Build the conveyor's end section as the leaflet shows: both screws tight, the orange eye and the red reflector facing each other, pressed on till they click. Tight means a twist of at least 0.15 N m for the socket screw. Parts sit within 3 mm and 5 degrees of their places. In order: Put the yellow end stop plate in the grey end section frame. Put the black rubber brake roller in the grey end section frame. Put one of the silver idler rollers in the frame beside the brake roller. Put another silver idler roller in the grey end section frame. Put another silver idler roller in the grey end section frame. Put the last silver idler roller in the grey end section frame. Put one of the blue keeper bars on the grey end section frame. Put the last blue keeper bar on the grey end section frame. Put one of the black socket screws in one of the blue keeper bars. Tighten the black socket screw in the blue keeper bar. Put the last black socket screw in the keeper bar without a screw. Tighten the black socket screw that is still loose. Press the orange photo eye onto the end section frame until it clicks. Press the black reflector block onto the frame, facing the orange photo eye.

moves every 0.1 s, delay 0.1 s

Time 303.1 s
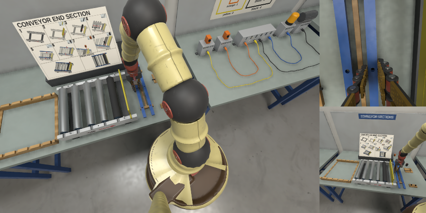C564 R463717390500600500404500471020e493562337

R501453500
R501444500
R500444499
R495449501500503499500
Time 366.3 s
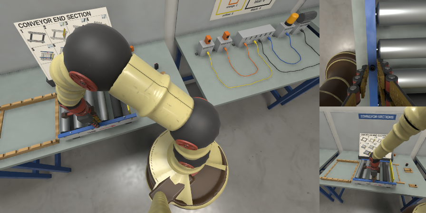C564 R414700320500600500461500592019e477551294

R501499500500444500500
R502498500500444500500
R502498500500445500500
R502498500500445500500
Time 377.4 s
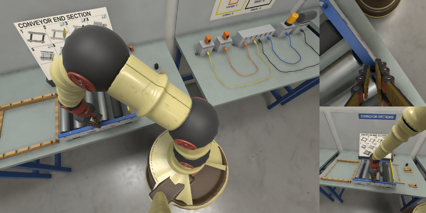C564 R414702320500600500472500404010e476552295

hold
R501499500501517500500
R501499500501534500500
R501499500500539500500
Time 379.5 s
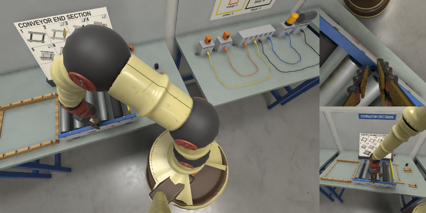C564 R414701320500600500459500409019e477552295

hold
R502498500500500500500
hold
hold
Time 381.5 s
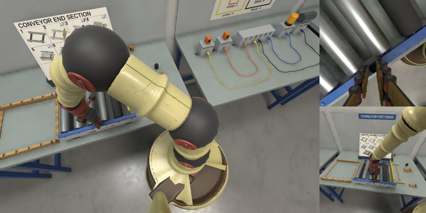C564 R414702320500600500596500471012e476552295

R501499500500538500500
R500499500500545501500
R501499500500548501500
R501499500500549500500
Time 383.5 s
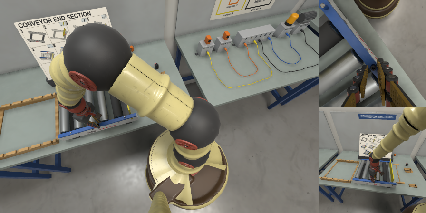C564 R414699320500600500471500404019e478550294

R541472515500496501500
R548477519500495500500
R551482521500494499500
R551485521500494499500
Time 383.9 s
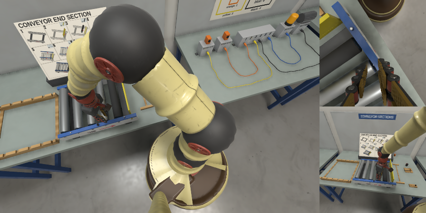C564 R429688326499600500476499403026e493542293

R551488521501494499500
R552490522501494499500
R553493522501494499500
R554495522500494499500
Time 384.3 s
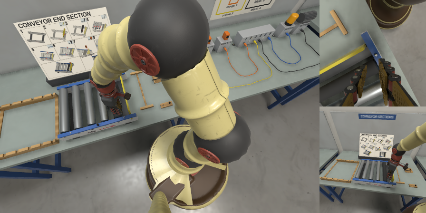C564 R450683335499600500484499401026e507538291

R554496522500494498500
R553497523501494498500
R553498522501494499500
R553499522501494499500
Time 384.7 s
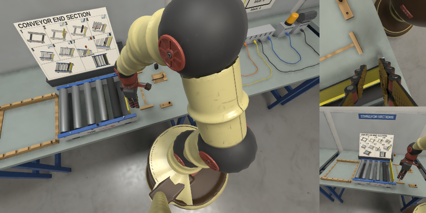C564 R471682344499600499493499400026e516536290

R554499522501494498500
R554499523501494498500
R554499522501494499500
R553501521501494499500
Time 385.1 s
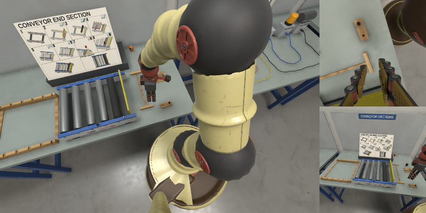C564 R493682354499600500502500400026e522535290

R549509520501495498500
R542521517500495498500
R530536513
R518546508501498498500
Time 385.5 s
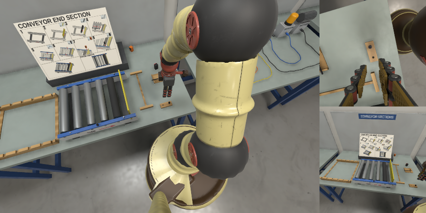C564 R513686362498600499509500400026e525537297

R508547502
R503541499
R501529498
R500517499
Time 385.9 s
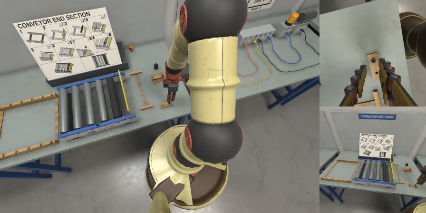C564 R518705364500600499511499401026e524545313

R500507499
hold
hold
hold
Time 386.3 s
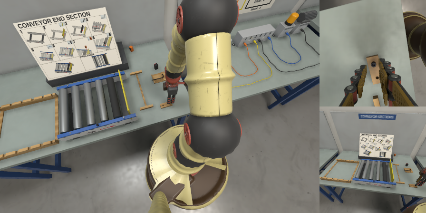C564 R518710364500600500511500401026e524548317

hold
R500499499
R499499499
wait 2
R500499498
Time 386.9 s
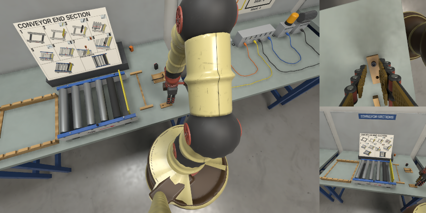C564 R517710364500600500511500401026e524548317

hold
R500500499
R500504499
R500509499
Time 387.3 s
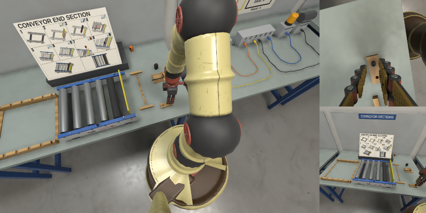C564 R517711364500600500511500401026e523548317

R500513499
R500514499
R500513499
R501510498
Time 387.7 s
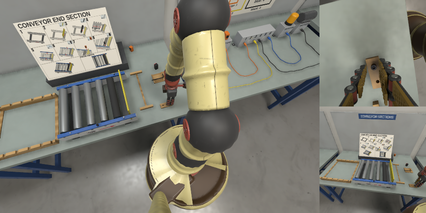C564 R517717364500600500511500401026e523551322

R501505498
hold
hold
R500498499500500500474
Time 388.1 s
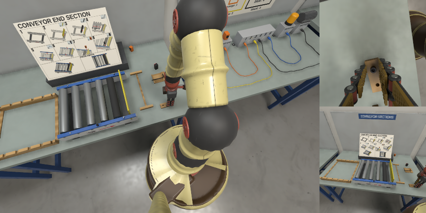C564 R517719364500600500511500401026e523553324

R500499499
hold
hold
R500498499
hold
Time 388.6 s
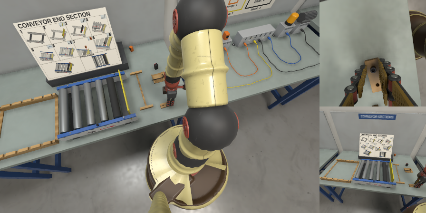C564 R517719364500600500511500401024e522553324

hold
hold
hold
hold
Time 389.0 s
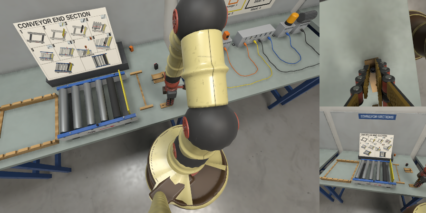C564 R517719364500600500511500401011e522553324

hold
hold
R500491499
R500482499
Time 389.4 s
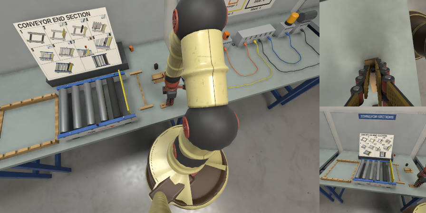C564 R517719364500600500511500401010e522553324

R500469499
R500458498
R500448500
R500444499
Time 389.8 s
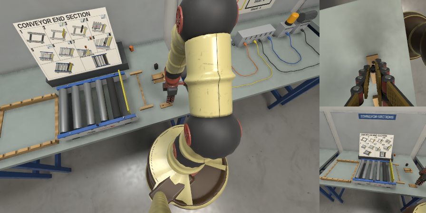C564 R517708363500600501511501401010e524546314

R497444500499498500500
R490448502499495500500
R475461506499488500500
R459475510499481500500
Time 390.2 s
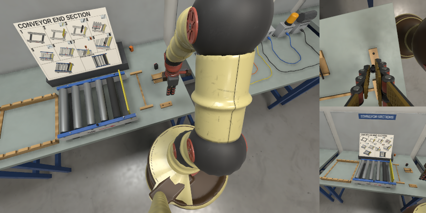C564 R515685364500600501514501401010e525536297

R448488513499476500500
R444495514499474501500
R444498513500474501500
R444498513500474502500
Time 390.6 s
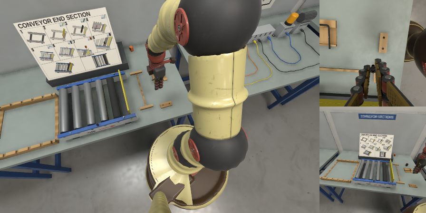C564 R496678369501600500544499410010e520536299

R444499512500473502500
R444499512500473502500
R443499513500473501500
R443499514500473501500
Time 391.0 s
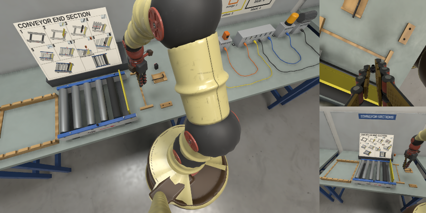C564 R472678375501600500575499433010e510540307

R443499514500473501500
R443499513500474502500
R444499513500474502500
R444499513501473502500
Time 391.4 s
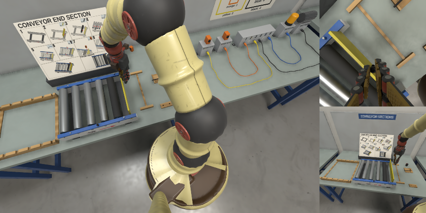C564 R446678381501600499596499471010e495547316

R444499513501473501500
R443499514500473501500
R444499514500474501500
R444500514500474501500
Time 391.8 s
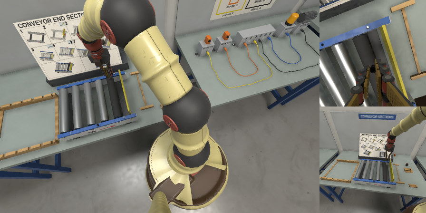C564 R425678386501600500600499504010e485553321

R445500513500474501500
R447501513500474502500
R455511511501478502500
R466523508501483502500
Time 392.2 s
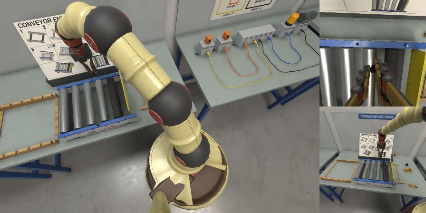C564 R402678392501600499591499541010e471565327

R481532504500490501500
R492532503500496501500
R499526501
R501517500501499501500
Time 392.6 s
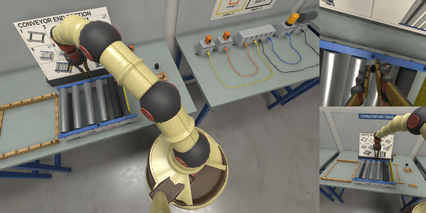C564 R392690394501600499583500556010e463576331

R502507499
hold
hold
hold
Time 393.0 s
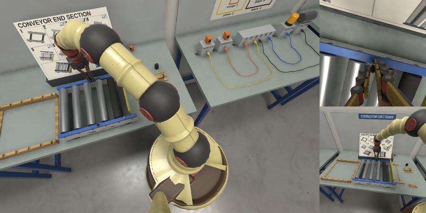C564 R391695394500600500583500556010e462578332

hold
hold
R503498500
R503497500
hold
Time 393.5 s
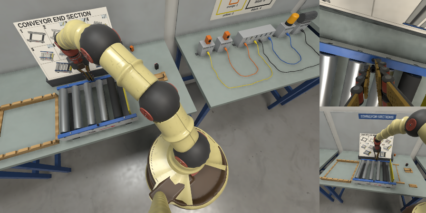C564 R392695395500600500583500556010e462578332

R502498500
hold
hold
R500499502
R498500505
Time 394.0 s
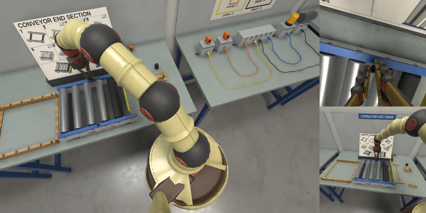C564 R392695395500600500583500556010e462578332

R497501506
R498502505
R499503503500501501500
R501505501
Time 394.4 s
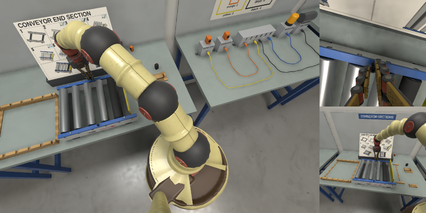C564 R390696397500600500583500556010e461581334

R502507500
R502507500
R502504500
hold
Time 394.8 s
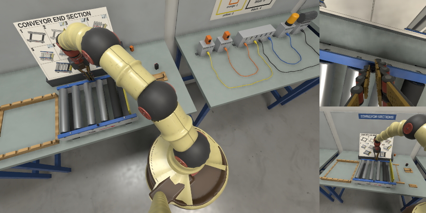C564 R390700397500600500583500556010e460583335

hold
hold
R501498500500516500500
R500498500500534500500
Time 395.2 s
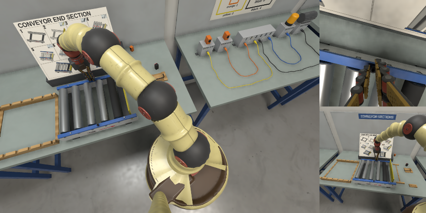C564 R390700397500600500584500554010e460583335

R500498500500547500500
R500498500500554500500
R500498500500558500500
R500498500501559500500
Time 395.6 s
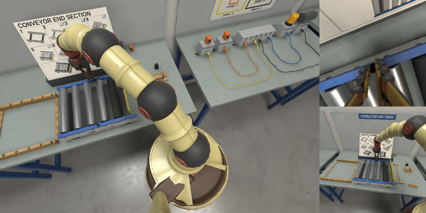C564 R390700397500600500599500487010e460583335

R501498500501558500500
R501498500500558501500
R501498501500559501500
R501498500500559501500
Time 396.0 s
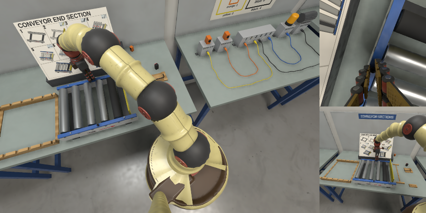C564 R390700398500600500555500417010e460583335

R500498500500558501500
R500498500500558500500
R501498500500559500500
R501498500501559501500
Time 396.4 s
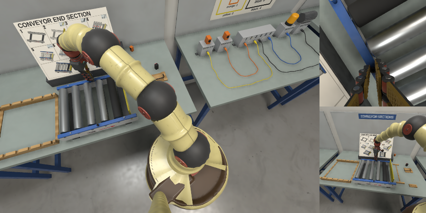C564 R390700398501600499474500403010e460583335

R501498500501559501500
R501498500501559501500
R501498500500558500500
R501498500500558500500
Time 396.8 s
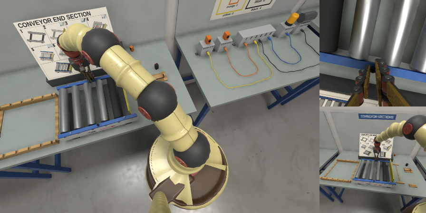C564 R390700398500600500410500456010e460583335

R501498500500559501500
R501498500501559501500
R500498500501559500500
R500498500501558500500
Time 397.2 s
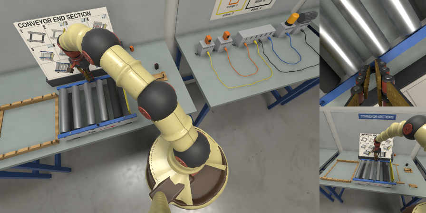C564 R390701397500600500408500538010e460583335

R500498500500558501500
R500498500500559501500
R500498500501559500500
R500498500501558500500
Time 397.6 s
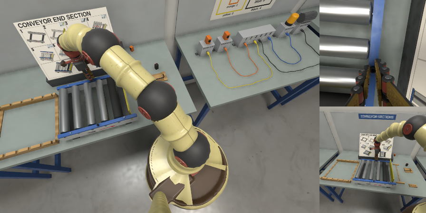C564 R390701397500600499468501595010e460583335

R500498500501554501500
R500498500500546501514
R501498500500529501509
hold
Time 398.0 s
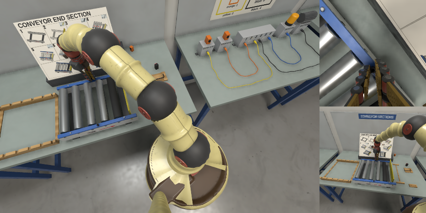C564 R390701397500600499538501593010e460583335

R501498500500503500500
hold
hold
hold
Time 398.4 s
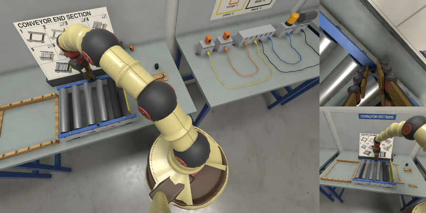C564 R390701397500600499543500590019e460583335

hold
hold
hold
R501496500500483500500
R501494500500466500500
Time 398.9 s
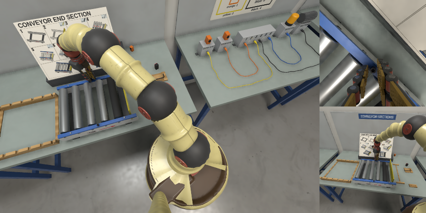C564 R390701397500600499543500590019e460583335

R502495500500453501500
R502497500500446501500
R502498500500443500500
R501498500500442500500
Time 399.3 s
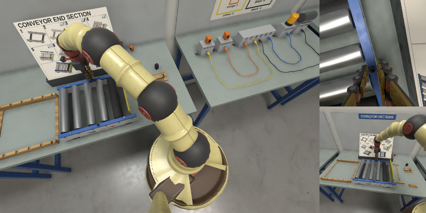C564 R390699398500600500481500598019e461582335

R501498499500442500500
R502498500500443500500
R502498500500443500500
R502498500500442500500
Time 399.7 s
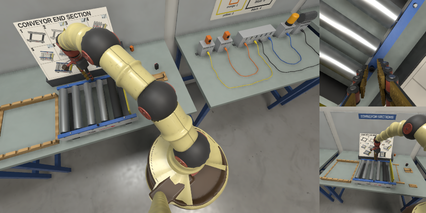C564 R390699397500600500414500551019e461582334

R502498499500442500500
R502498499500442500500
R502498500500442500500
R501498500500442500500
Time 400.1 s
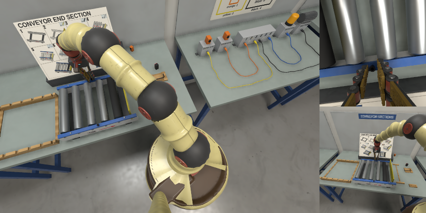C564 R390699397500600500405500470019e461582334

R501499500500443500500
R501499499500443500500
R502498499500442500500
R502497500500442500500
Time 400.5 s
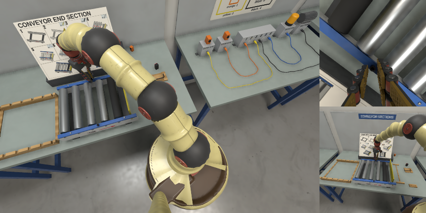C564 R390700398500600500459500409019e461583334

R502498500500442500500
R502499500500442500500
R502498499500443500500
R501498500500443500500
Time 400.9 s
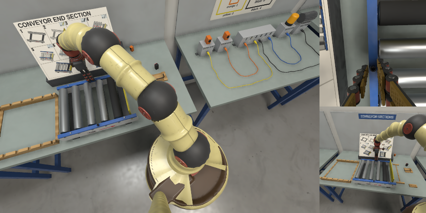C564 R390700398500600500542500409019e461582334

R501498500500442500500
R502498499500442500500
R502498499500442500500
R502498499500443500500
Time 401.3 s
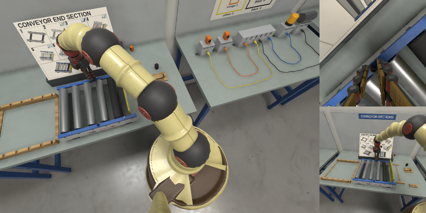C564 R390700398500600500596500471019e461583334

R501500500500448500500
R501500500500456500481
R502500500500473500500
R502499500500489501500
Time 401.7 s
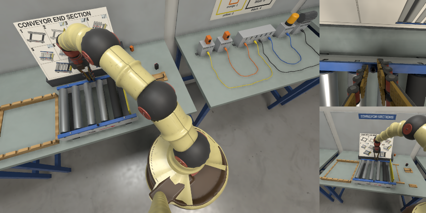C564 R390700398500600500590500544019e460583335

hold
R502498499500502500500
R501498499500516500500
R501498499500533500500
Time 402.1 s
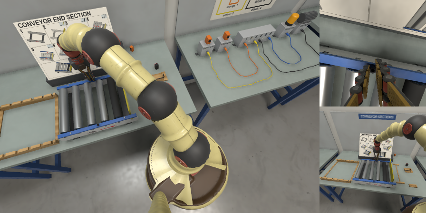C564 R390700398500600500586500552012e460583335

R501498499500546500500
R501498500500554500500
R501498500500557501500
R500498500500557501500
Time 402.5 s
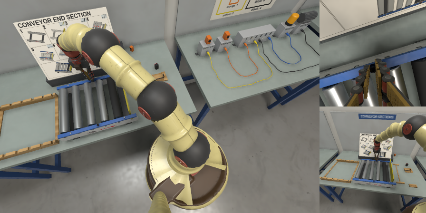C564 R390700397500600500600500493010e460583335

R500498500500557500500
R500498500500558500500
R500498500501558500500
R500498500501558501500
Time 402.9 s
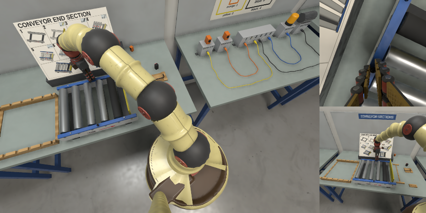C564 R390700398501600500561499421010e460583335

R500498500500558501500
R500498500500558501500
R500498500500557501500
R500498500501557501500
